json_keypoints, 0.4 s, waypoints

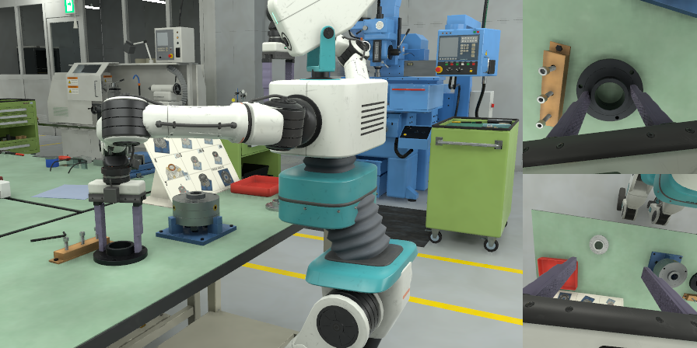R 325 -260 1172, 0 0 -100, 0 100 0, 128. L 473 296 827, 0 0 -100, -92 -39 0, 80. Base. Camera -457 1191 1256, 49 -85 -20, -86 -50 0
{"right": {"points": [325.2, -259.7, 1292.0, 325.2, -333.7, 1172.0, 325.3, -185.7, 1172.0]}, "left": {"points": [473.4, 295.6, 946.6, 427.6, 276.7, 826.5, 519.2, 315.6, 826.7]}, "base": [0.0, 0.0, 0.000]}

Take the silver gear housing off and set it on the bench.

{"right": {"points": [325.2, -259.6, 1292.2, 325.2, -333.6, 1172.1, 325.3, -185.6, 1172.2]}, "left": {"points": [473.3, 295.8, 977.5, 427.4, 276.7, 857.5, 519.0, 315.7, 857.6]}, "base": [-0.1, 0.0, 0.000]}
